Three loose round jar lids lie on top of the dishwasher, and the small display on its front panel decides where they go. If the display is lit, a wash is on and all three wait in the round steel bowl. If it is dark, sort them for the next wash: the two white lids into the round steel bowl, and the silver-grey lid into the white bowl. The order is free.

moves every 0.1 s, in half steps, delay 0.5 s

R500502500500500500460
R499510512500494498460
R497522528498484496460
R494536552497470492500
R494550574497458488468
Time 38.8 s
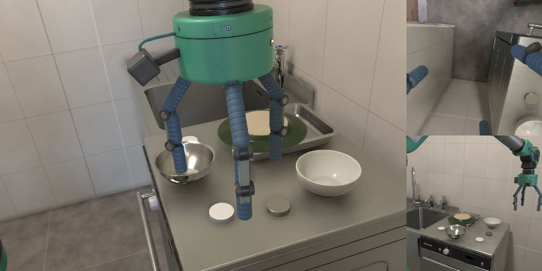C530 R503568341500600493409503541128e387455384

R493558586496452485500
R492562588496448483500
R490562587496448483500
R491562585494448483500
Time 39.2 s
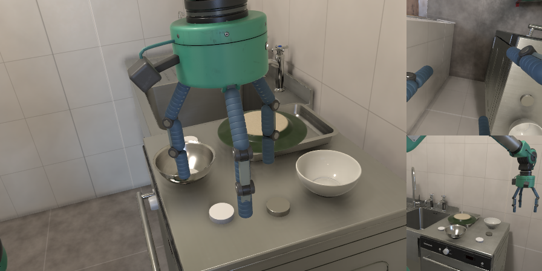C530 R502571345503600493406505533106e386455385

R493560586492450483500
R492560588492450485500
R492560588490450485500
R493560586488450483500
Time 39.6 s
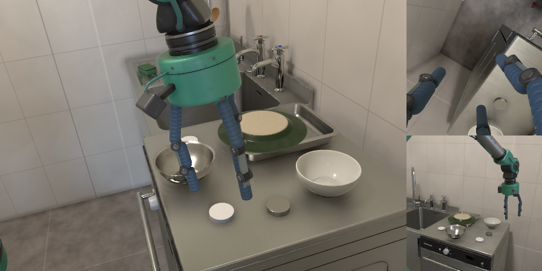C530 R501583364516598493401516496085e379451393

R493560586486450482500
R493560586486452482500
R493566584486452482500
R493572578484452480500
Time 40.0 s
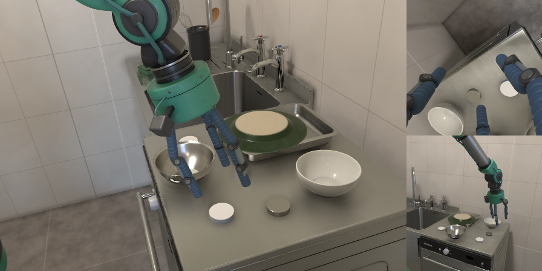C530 R499596382530595495413525458085e375450399

R495576562486462480500
R497578546492476483500
R499568530497488490500
R500550518501496494500
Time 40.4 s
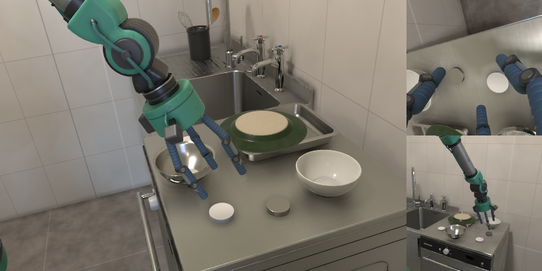C530 R497609401543590498438528427085e374452404

R499528506
hold
hold
hold
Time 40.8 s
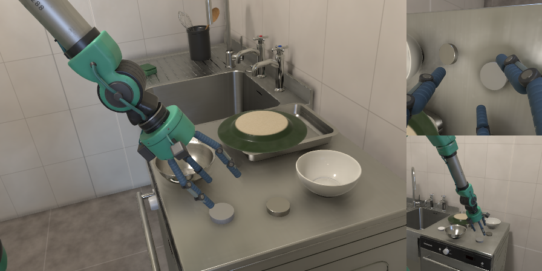C530 R496625413554584502461527412085e381458408

R500502500
hold
hold
R500504500
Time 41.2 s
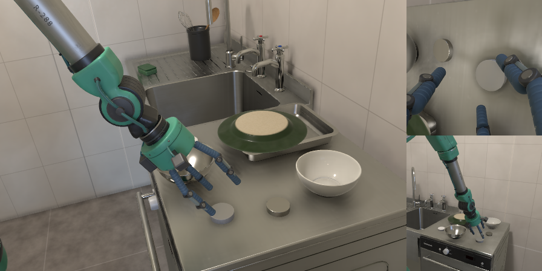C530 R496630414556583503463528412085e385462409

hold
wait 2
R506512501
R512524501
R516532502
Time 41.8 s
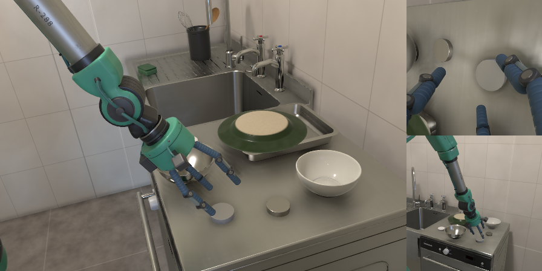C530 R496630414556583503463528412085e385462409

R516532500498500500500
R512532499
R510526501
R506518501
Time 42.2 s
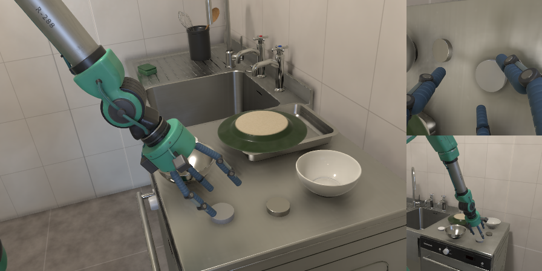C530 R497632414556583503462528412085e386462409

R502512500
R500506500
hold
hold
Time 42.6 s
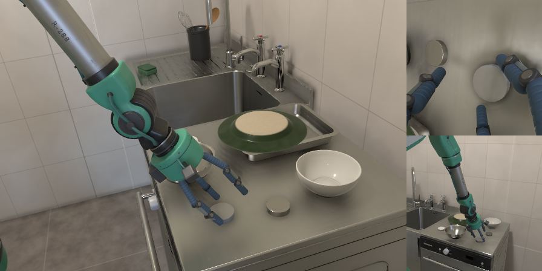C530 R500639414555583502462527411085e392467410

R500502500500500500483
hold
hold
hold
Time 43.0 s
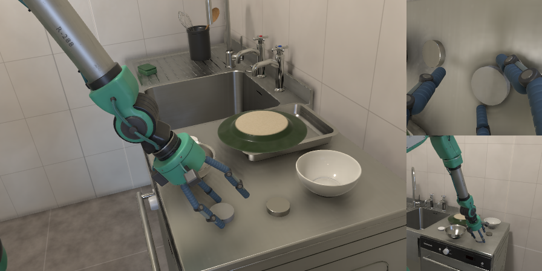C530 R500640414556583502462527411085e395469410

hold
R500502500500500500497
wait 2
R500482502500500500496
R497462506500500500509
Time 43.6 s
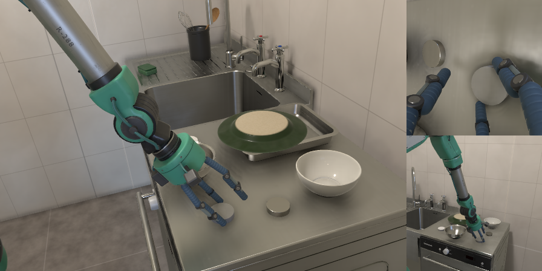C530 R500640414556583502462527411069e395469410

R490438519500498500500
R480428536500494500490
R470434557502490502509
R461454576502486502500
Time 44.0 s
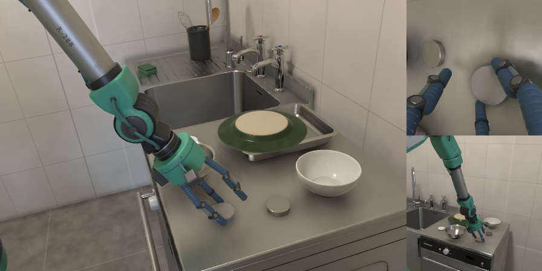C530 R500640414556583502462527411069e395469410

R456476590500484502500
R451488595500484500500
R451494597502484500500
R453498599502482502500
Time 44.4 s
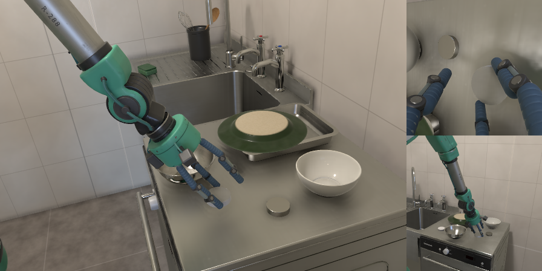C530 R498628419556583503464528411069e385461411

R456502590500484502500
R463508576500486500500
R474516553500490500500
R484520532
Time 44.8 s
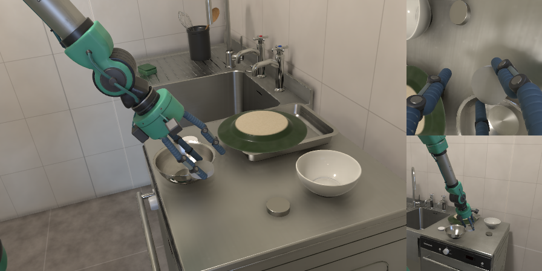C530 R489621435555583509474527407069e374456416

R492514515
hold
R500500502
hold
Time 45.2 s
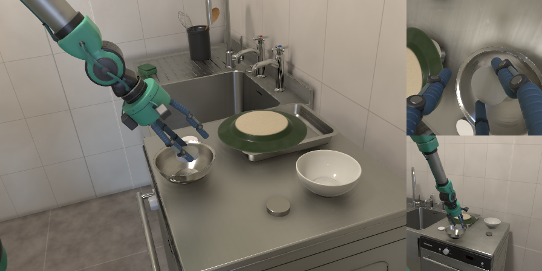C530 R480620453553583515484527405069e369455421

R500502500500498500500
hold
hold
R500520500
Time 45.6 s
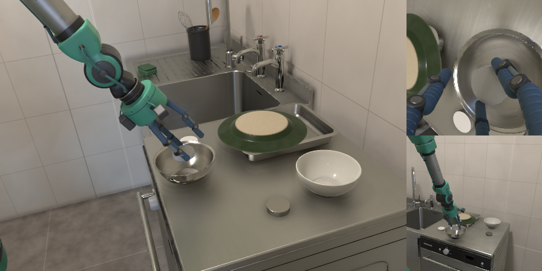C530 R478623457553583516486527405069e370455423

R500540500
R502554500
R500554500
R500548498
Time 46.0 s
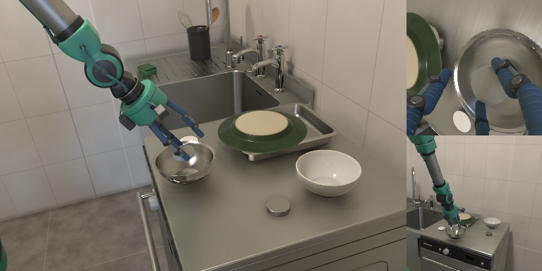C530 R478623457553583517487527405069e370456423

R498540500
R500528500
R500518500
hold
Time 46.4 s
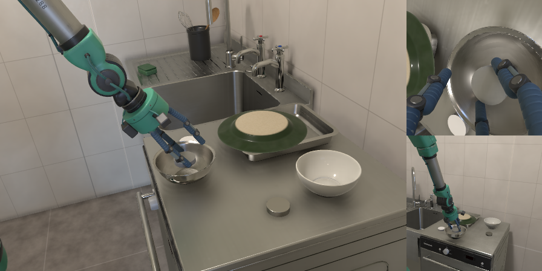C530 R478630457552584517487527405069e375459424

hold
hold
R500502500500502500510
R500502500500502500507
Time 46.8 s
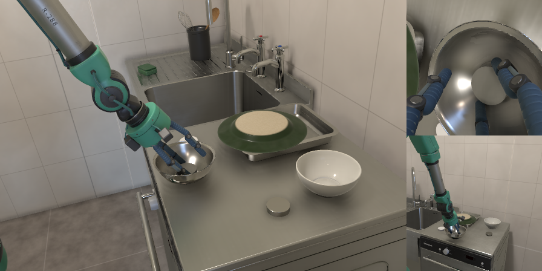C530 R478638457553583517487527405069e382464426

hold
hold
hold
hold
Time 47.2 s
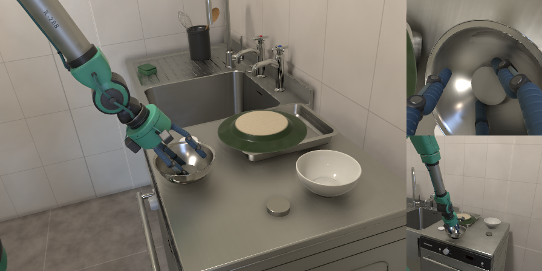C530 R478639457553583517487528405069e382464426

hold
hold
hold
hold
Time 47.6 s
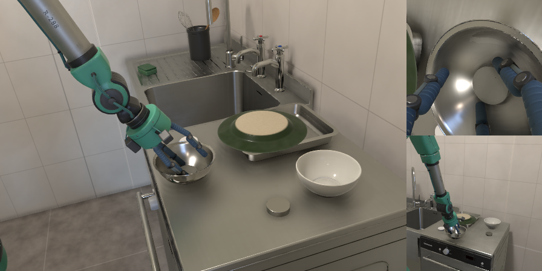C530 R478639457553583516486528405078e382464427

R500484500500500500510
R500464502
R499436512500498500500
R497422526500494500500
R496430552500490500500
R493454578502488500500
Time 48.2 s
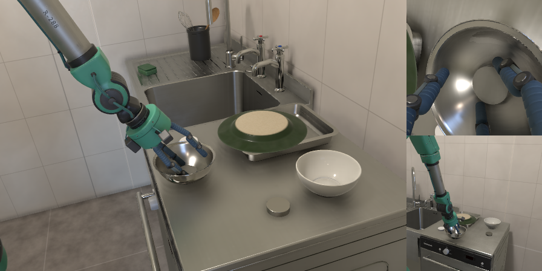C530 R478639457553583516486527405076e382464426

R493482596502484500500
R489502601500482500500
R488514605500484500500
R489524603502484500500
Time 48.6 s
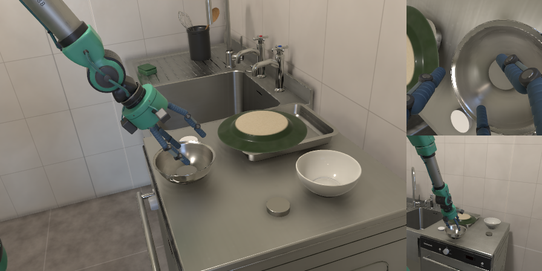C530 R477624461553583518489528405086e373458424

R489532585502488498500
R491540565502490498500
R491538541
R496532520e524512521
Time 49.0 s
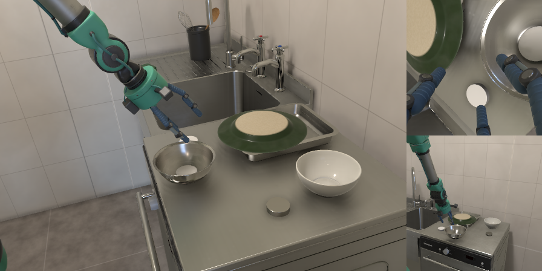C530 R476621481550583524500528404086e370456429

R497518506500498500500
hold
hold
R500502500
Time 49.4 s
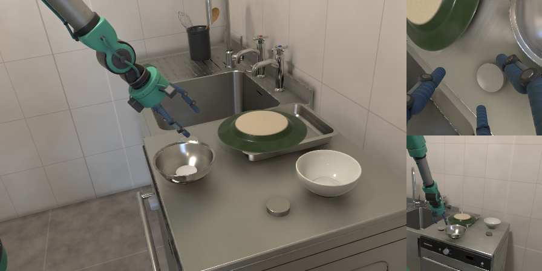C530 R474627497548583528508528404086e374461438

R502504500
R506512505
R511522507
R513532507
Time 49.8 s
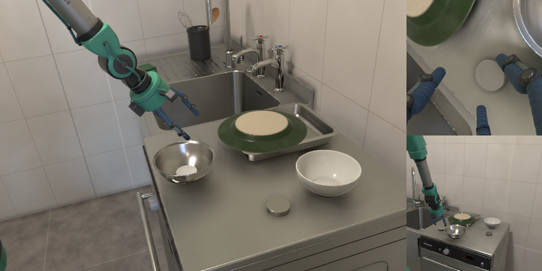C530 R473630498548583529509528404086e377463441

R511534507
R510532505
R510524505
R504518502
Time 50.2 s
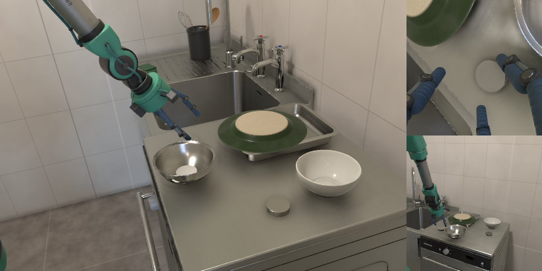C530 R474632499548583529509528404086e378463441

R502514502
hold
hold
hold
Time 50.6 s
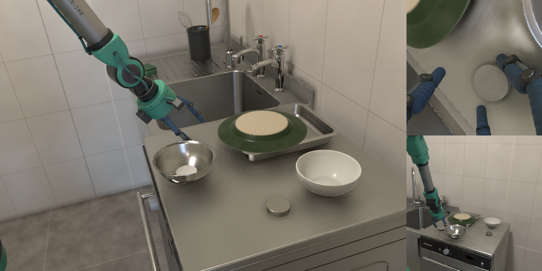C530 R477638500548583529509528404086e383468444

R500500500500500500482
hold
R500502500
hold
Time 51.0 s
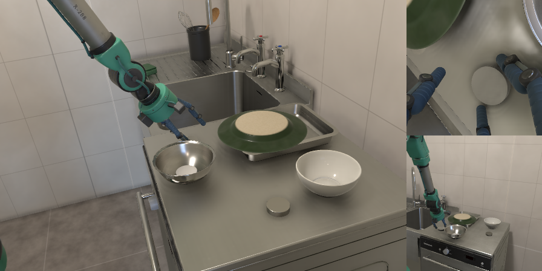C530 R477640501548583529509528404086e385470446

hold
hold
hold
hold
R500484500
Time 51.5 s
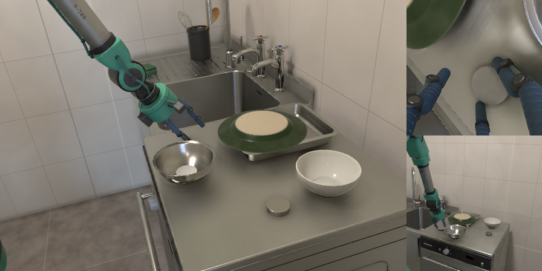C530 R477640501548583529509528404069e385470445

R500464498
R499438488500502500500
R499426476500504500500
R499428452500506500500
R500448428500510502500
R502478410498512502500
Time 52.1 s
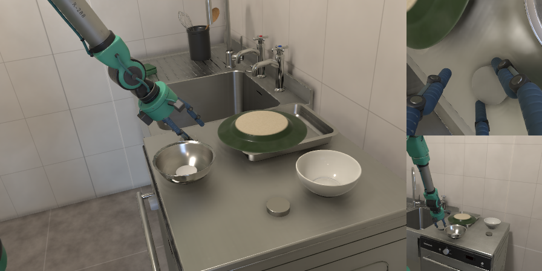C530 R478638501548583529509528404069e384469445

R501498401498514502500
R501506398500516500500
R503510396500516500500
R504510408498514500500
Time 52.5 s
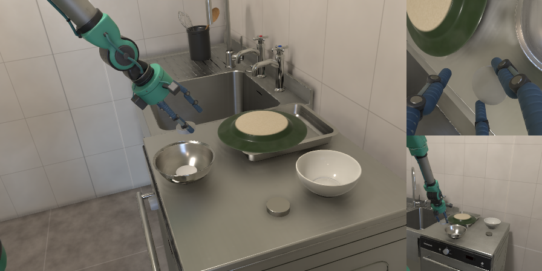C530 R477623493549583527505528404069e375460438

R503510422498512502500
R502506444498510500500
R502506460
R502506478
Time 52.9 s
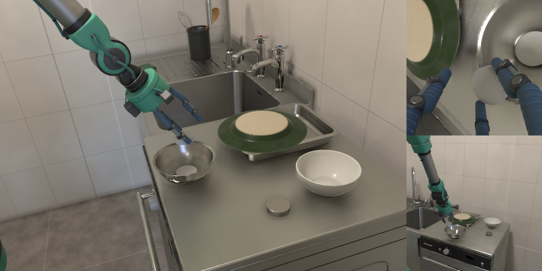C530 R477621473551583522495529404069e371456429

R501502490500502500500
hold
hold
hold
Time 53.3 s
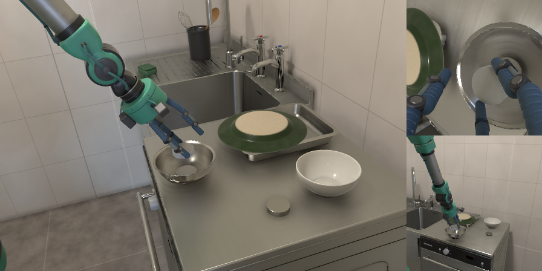C530 R478623459553583518487528405069e370456423

hold
R500516500
R500530500
R502542500
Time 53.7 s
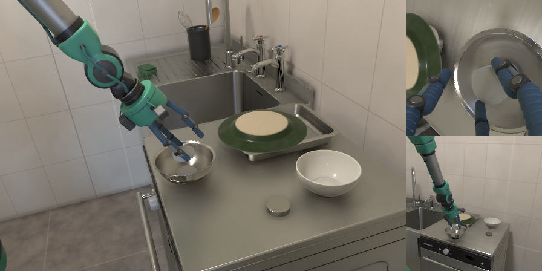C530 R478623457553583517486528405069e370456422

R500544500
R500540500
R500532500
R498520500
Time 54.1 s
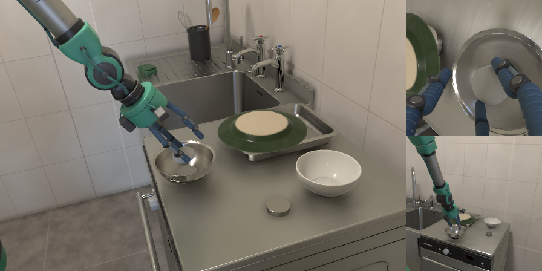C530 R478625457553583517486528405069e371456423

R498514500
hold
R500504500
hold
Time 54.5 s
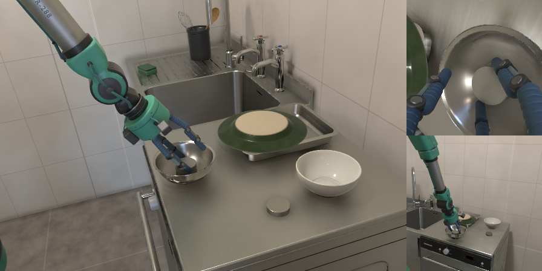C530 R478633457553583517486528405069e377461425

hold
R500502500500500500513
hold
hold
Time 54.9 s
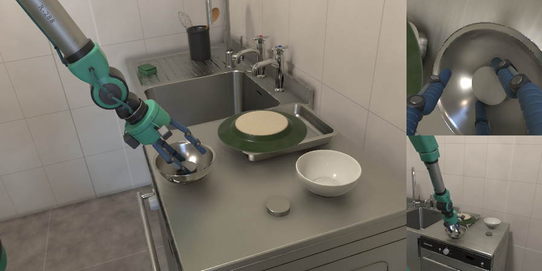C530 R478636457553583517486528405069e379463425

hold
hold
hold
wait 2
R502480498
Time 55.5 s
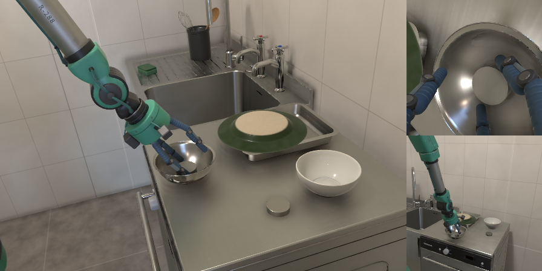C530 R478636457553583517486528405082e379463425

R507458495
R522436482500504500500
R542432468500506500500
R564452451500510500500
R577482436500514498500e524510479
R586506431500514498500e540524480
R585512427500512498500
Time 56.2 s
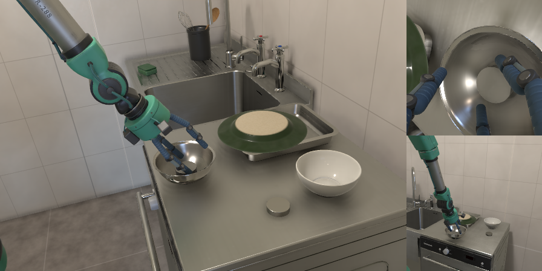C530 R479631456553583517486528405082e376460424

R585512425500512496500
R587516425500512496500
R585514425500512498500
R585516427500512498500
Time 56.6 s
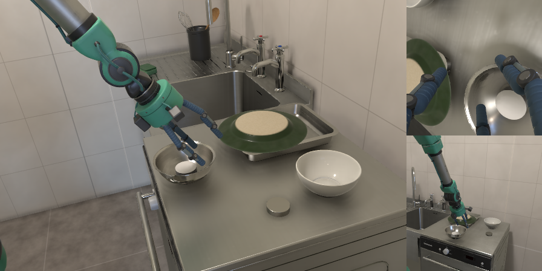C530 R491621447554583513479528406082e376458420

R578520434500510498500
R563522443498508498500
R541522460
R523520474500504498500
